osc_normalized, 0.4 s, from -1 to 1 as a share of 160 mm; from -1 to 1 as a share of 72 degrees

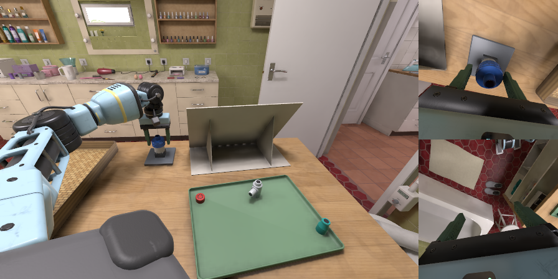R 355 -336 254, 0 0 -100, 0 100 0, 110. L 435 661 87, -2 0 -100, -81 58 1, 69. Base. Head 48 32. Camera 186 66 478, 57 63 -53, 74 -67 0

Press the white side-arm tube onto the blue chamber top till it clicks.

[0.000, 0.000, 0.000, 0.000, 0.000, 0.000, -1.00, -0.018, -0.059, 0.324, 0.004, -0.004, 0.022, -0.25, 0.000, 0.000, 0.000, 0.000, 0.000]
